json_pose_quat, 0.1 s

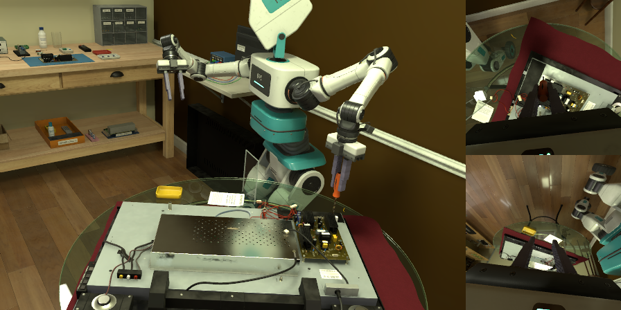R 480 -132 308, 0 57 -82, -100 -1 0, 46. L 107 608 215, 0 0 -100, -20 98 0, 23. Base. Camera 923 1664 888, -34 -84 -42, -94 35 6
{"right": {"position": [0.480, -0.132, 0.308], "rotation": [0.212, -0.677, 0.672, 0.213], "gripper": 0.046}, "left": {"position": [0.107, 0.608, 0.215], "rotation": [0.001, 0.102, -0.995, 0.000], "gripper": 0.023}, "base": [0.000, 0.000, 0.000]}

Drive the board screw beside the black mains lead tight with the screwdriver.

{"right": {"rotation": [0.212, -0.678, 0.671, 0.214]}, "left": {"position": [0.107, 0.608, 0.209], "rotation": [0.001, 0.095, -0.995, 0.000], "gripper": 0.000}}
